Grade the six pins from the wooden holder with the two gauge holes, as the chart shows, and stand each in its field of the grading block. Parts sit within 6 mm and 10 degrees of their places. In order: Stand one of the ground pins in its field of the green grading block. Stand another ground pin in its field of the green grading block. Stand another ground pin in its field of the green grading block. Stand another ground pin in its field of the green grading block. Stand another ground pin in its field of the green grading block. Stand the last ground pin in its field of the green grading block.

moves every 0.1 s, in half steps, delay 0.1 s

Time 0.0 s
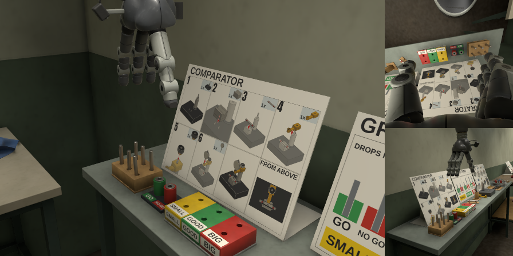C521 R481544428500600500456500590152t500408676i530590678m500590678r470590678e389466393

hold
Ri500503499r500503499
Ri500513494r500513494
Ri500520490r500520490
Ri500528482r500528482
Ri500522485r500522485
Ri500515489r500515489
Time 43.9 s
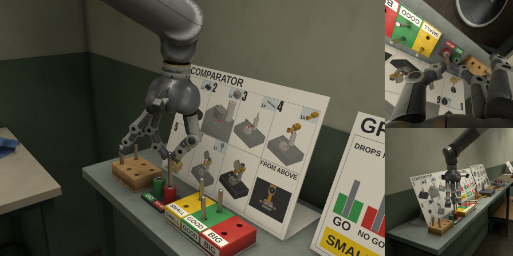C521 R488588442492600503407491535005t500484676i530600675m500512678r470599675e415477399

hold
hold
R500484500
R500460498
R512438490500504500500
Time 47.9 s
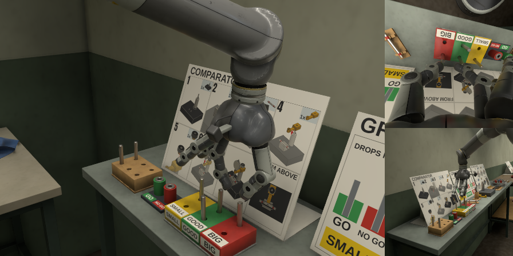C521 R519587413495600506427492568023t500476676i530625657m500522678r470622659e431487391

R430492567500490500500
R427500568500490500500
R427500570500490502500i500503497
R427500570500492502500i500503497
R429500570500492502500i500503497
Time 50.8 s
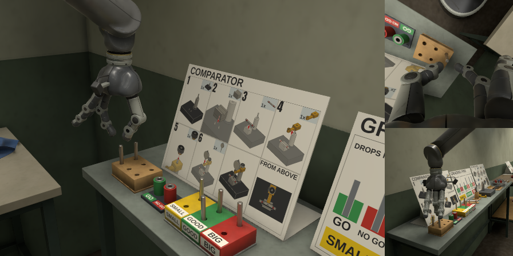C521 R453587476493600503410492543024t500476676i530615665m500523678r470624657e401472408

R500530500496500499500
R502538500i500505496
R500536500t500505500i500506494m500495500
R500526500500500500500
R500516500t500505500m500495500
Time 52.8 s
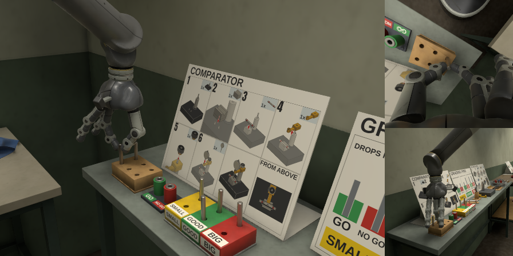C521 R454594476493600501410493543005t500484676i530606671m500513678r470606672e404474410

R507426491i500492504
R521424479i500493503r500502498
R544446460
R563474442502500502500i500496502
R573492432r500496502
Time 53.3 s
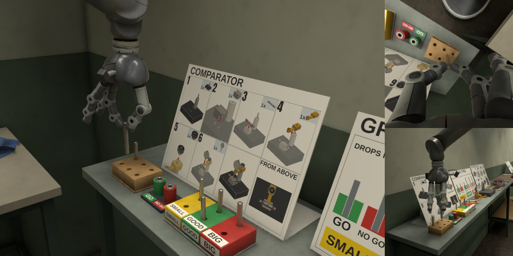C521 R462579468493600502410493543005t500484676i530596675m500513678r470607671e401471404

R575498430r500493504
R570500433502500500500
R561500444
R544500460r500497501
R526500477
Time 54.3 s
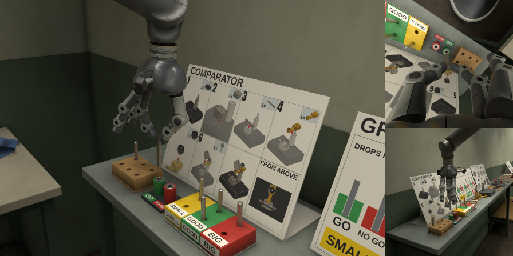C521 R481578450492600504410492543005t500484676i530594676m500513678r470594676e408473400

hold
R500520500502500498500
R500538498
R501538496
R500530498
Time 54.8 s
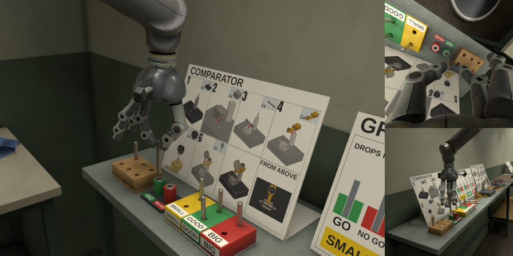C521 R481586450493600505410492543005t500484676i530594676m500513678r470594676e410474400

R498524500
R500516500
R500508500
hold
hold
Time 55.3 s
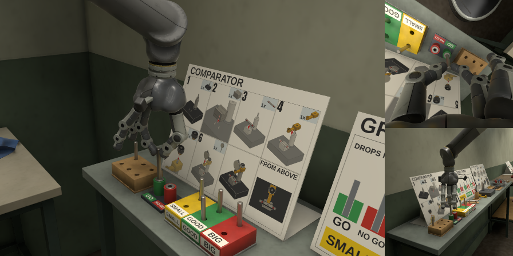C521 R481588450493600505410492543005t500485675i530594676m500513678r470594676e411475401

hold
R502484498
R507466493
R522468473
R533486454
R532510460
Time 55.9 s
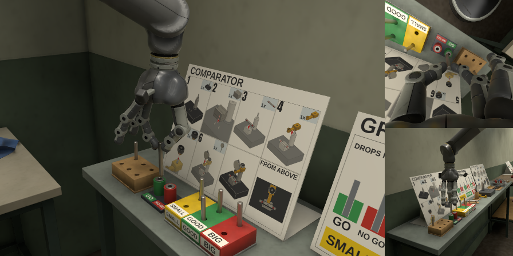C521 R484583446494600505410492543005t500484675i530594676m500513678r470594676e410474398

R520526477
R505528491
R500520498500502498500
hold
R500504500
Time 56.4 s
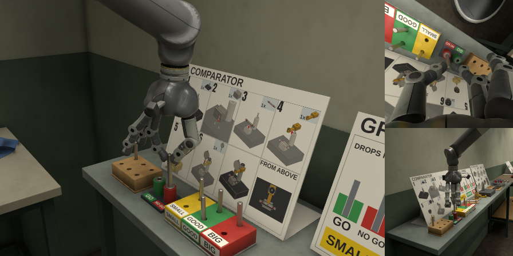C521 R488588442494600505410492544005t500485675i530594676m500513678r470594676e413475398

hold
hold
hold
R500484500
R503460496
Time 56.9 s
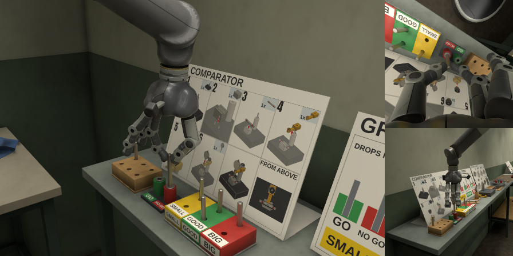C521 R488587442494600505410492544005t500484675i530594676m500513678r470594676e413475398

R508438487500502500500
R518430472500504500500
R534450450500508500500
R546476434500514502500
R554494423500516502500
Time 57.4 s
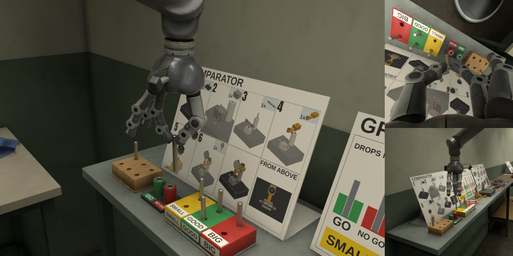C521 R494573433494600505412493548005t500484675i530594676m500513678r470594676e411474394

R556498421500514500500
R554500419500514500500
R554500419500516500500
R554508421498516500500
R549516430498512498500
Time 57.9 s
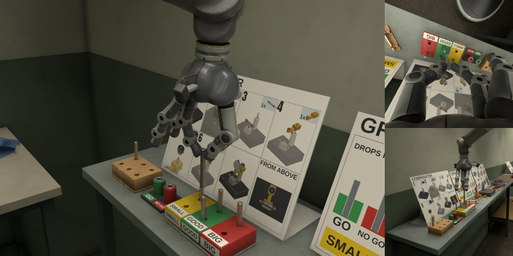C521 R511573409494600506422492562005t500484675i530594676m500513678r470594676e420479389

R536536449500510498500
R521552467
R510550485
R502534498498502498500
R500516502
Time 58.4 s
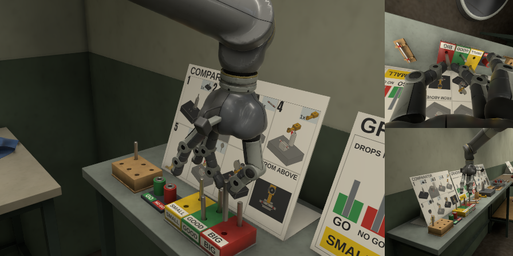C521 R516584401495600507425492565005t500484675i530594676m500513678r470594676e427484386

R500502500500500500500
hold
hold
hold
R500514500
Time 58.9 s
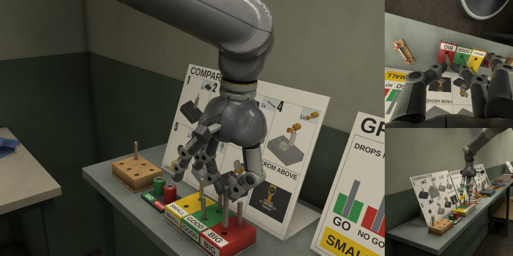C521 R516585401495600506425492565005t500484675i530594676m500513678r470594676e427484386

R500528498502500500500
R500536498
R498538500t500506498m500491497
R500538502t500502499m500497499
R500534500t500499500m500501500
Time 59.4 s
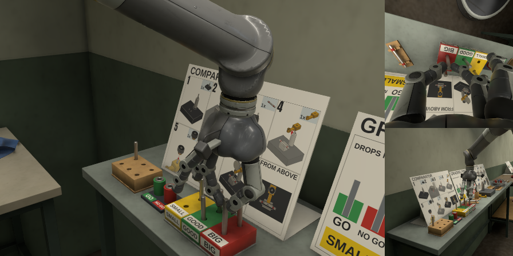C521 R516593401495600507425491565006t500484676i530594676m500513678r470594676e430486386

R500520500t500498500m500502500
R500506500t500497500m500503500
Rt500496500m500504500
Rt500492500i500515492m500507500r500514493
Rt500494500i500520489r500520489
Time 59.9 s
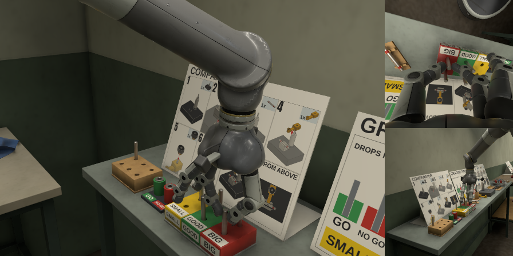C521 R516597401495600507425491565015t500480676i530596676m500518679r470596675e431487385

R498492500i500523485e497498508
R498472500i500516489r500518488
R495456509i500511491
R482452528500498500500i500507494r500509493
R466460552498494502500
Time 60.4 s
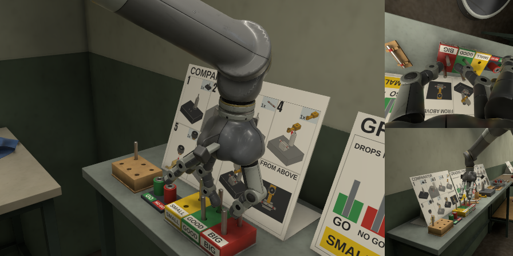C521 R515589403495600508424491565024t500476676i530622659m500522679r470623659e427484387

R453478570498492502500i500503498r500502498
R448494581500494500500
R445500583500494500500
R445500583500492502500r500503497
R445500585500490502500
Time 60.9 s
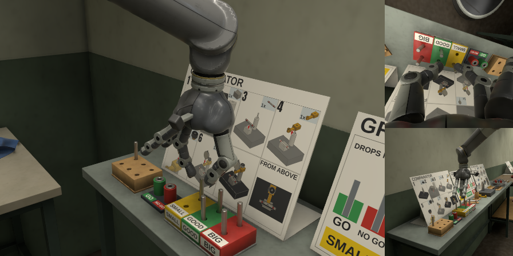C521 R500586425494600506420492560024t500476676i530625657m500523679r470622659e418478394

R445500585500492500500
R445502583500492500500
R445500583500492500500
R445500583500492502500
R443500583500492502500
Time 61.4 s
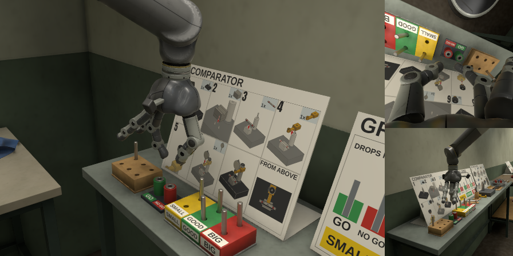C521 R486587446494600505416492554024t500476676i530625657m500523679r470622659e412475401

R445500583500492500500
R445500583500492500500
R445502583500492500500
R448502581500492500500
R451500576500492500500
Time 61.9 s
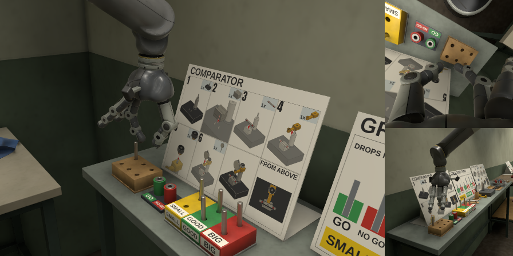C521 R469587472494600504412493547024t500476676i530625657m500523679r470622659e409475408

R458500565500494500500
R469500544500496500500
R482500526
R492500511
hold
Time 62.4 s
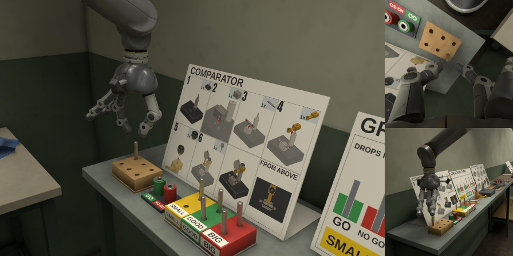C521 R462587483494600503410493544024t500476676i530625657m500523679r470622659e408476413

hold
hold
hold
hold
hold
R502514498502500502500
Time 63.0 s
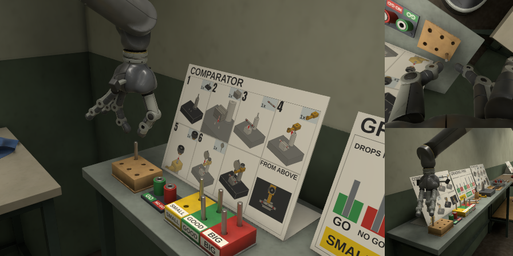C521 R462587483494600503410493544024t500476676i530625657m500523679r470622659e408476413

R503528496503500505500
R505536497503500505500
R502536498t500504500m500495499r500503498
R500530498t500505500m500494499
R500520500
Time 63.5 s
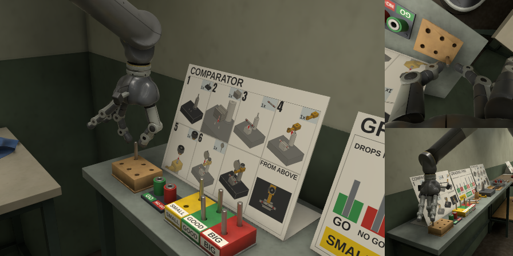C521 R463596482491599505411490543018t500478676i530625657m500520678r470623658e413479414

R500510500t500505500m500495500
Rt500505500m500496500
Rt500505500m500496500
Rt500505500m500495500
Rt500505500m500495500
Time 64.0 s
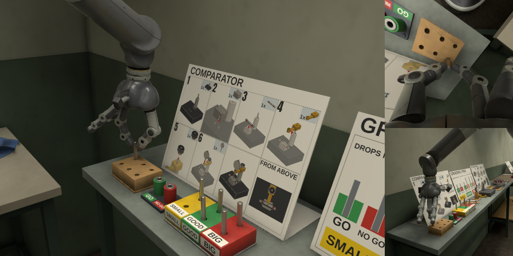C521 R463597482491599505411490543006t500485676i530625657m500514679r470625657e413479414

Rt500502499m500497499r500499501
Rt500504498i500497503m500493496r500495504
Rt500506496i500492506m500488494r500493506
Ri500492507m500489495r500492506
Rt500508497i500492506m500489496r500492506
Ri500492506r500492506
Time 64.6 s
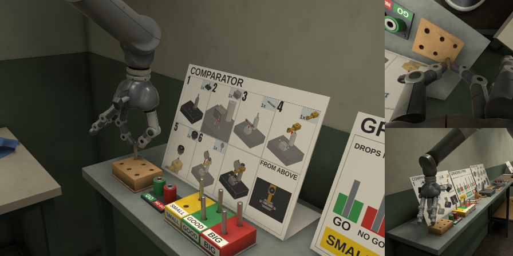C521 R463597482491599505411490543004t500485675i530617663m500513677r470616663e413479414

Rt500507498i500492506r500492505
R500496500i500492505r500492505
R500476500i500492505r500492505
R500454498r500492505
R503432492i500493504r500492505
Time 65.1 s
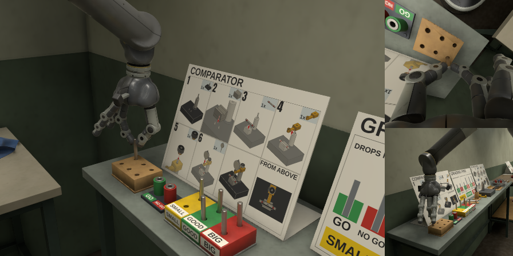C521 R463592482491599505410490543004t500485676i530605671m500513678r470605671e411478413

R511420481r500491504
R524438457
R538466435i500497501r500495502
R548486420498500500500
R551496414i500497501
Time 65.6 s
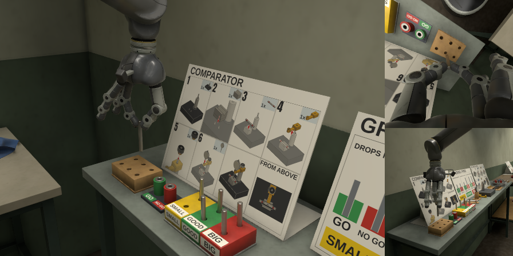C521 R472579466492600505410491543004t500485676i530599675m500513678r470595676e407474405

R548500418i500496501e503496482
R543500425498500500500
R532500446
R519500464
R509500483
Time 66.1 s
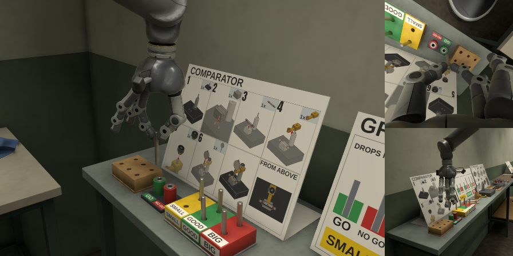C521 R481579451492600504410491543004t500485676i530595676m500513678r470595676e408473401

hold
hold
R500500500
hold
R500500500500500498500
hold
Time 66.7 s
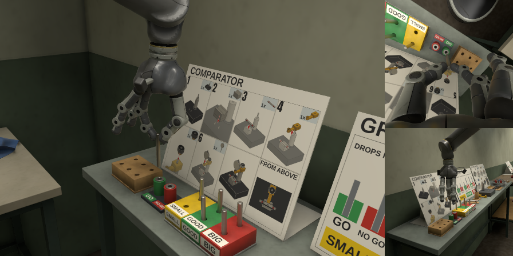C521 R481579450492600504410491543004t500485676i530595676m500513678r470595676e408473401

hold
R502518500498500500500
R502538500496500499500
R502540502
R500530500
